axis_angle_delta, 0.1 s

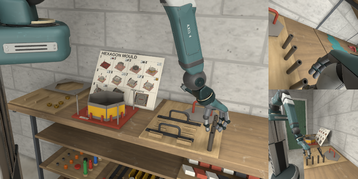R 658 -59 113, 0 0 -100, 99 -12 0, 29, tips 15 25 125, 21 69 125, 4 69 125. Base. Camera 89 -681 553, 34 87 -35, 94 -35 3

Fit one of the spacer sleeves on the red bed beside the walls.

position: 0.0 0.1 -0.3; rotation: 0.49 -0.21 0.85 0.1; gripper: 2.8; thumb: 0.0 0.0 0.0; index: 0.0 0.0 0.0; middle: 0.0 -0.1 0.0
base: 0.0 0.0 0.0
